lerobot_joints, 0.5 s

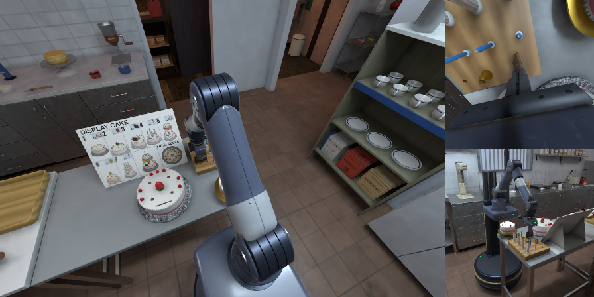R joints -4 52 81 0 46 -86, 553 32 83, 0 0 -100, -100 1 0, 3. Torso joints 537. Base. Camera 13 125 779, 60 -24 -76, -37 -93 0
{"j1.pos": -3.7, "j2.pos": 52.2, "j3.pos": 81.3, "j4.pos": 0.0, "j5.pos": 46.3, "j6.pos": -85.7, "grip.pos": 3, "t1.pos": 537.4, "forward.pos": 0.0, "left.pos": 0.0, "turn_left.pos": 0.0}

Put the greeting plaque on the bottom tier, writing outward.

{"j1.pos": -3.8, "j2.pos": 48.7, "j3.pos": 81.4, "j4.pos": 0.0, "j5.pos": 49.7, "j6.pos": -85.6, "grip.pos": 0, "t1.pos": 537.5, "forward.pos": 0.1, "left.pos": 0.2, "turn_left.pos": 0.0}
